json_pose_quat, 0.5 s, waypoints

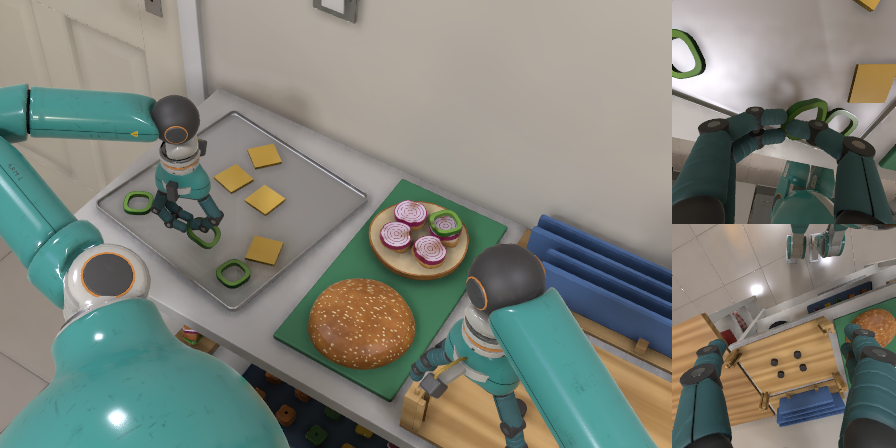R 323 -184 283, 0 0 -100, 0 100 0, 126, tips 0 -75 146, 12 74 147, -12 74 147. L 318 422 59, 0 0 -100, 53 -85 0, 0, tips 0 11 130, 12 -5 131, -12 -5 131. Base. Camera -149 -472 1168, 44 50 -74, 78 -63 4
{"right": {"position": [0.323, -0.184, 0.283], "rotation": [0.000, 0.000, -1.000, 0.000], "gripper": 0.126, "thumb": [0.000, -0.075, 0.146], "index": [0.012, 0.074, 0.147], "middle": [-0.012, 0.074, 0.147]}, "left": {"position": [0.318, 0.422, 0.059], "rotation": [0.001, 0.962, 0.274, 0.002], "gripper": 0.000, "thumb": [0.000, 0.011, 0.130], "index": [0.012, -0.005, 0.131], "middle": [-0.012, -0.005, 0.131]}, "base": [0.000, 0.000, 0.000]}

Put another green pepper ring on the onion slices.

{"left": {"position": [0.390, 0.354, 0.097], "rotation": [0.001, 0.962, 0.273, 0.001], "thumb": [0.000, 0.009, 0.129], "index": [0.012, -0.003, 0.130], "middle": [-0.012, -0.003, 0.130]}}
